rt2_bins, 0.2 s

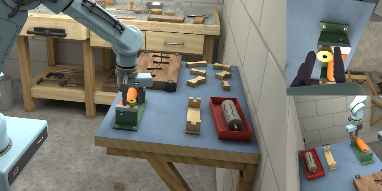R 496 116 92, 0 0 -100, -94 -33 0, 38. Camera 683 -867 571, -12 90 -42, 99 15 3

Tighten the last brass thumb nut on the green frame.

0 131 123 128 128 128 208 120
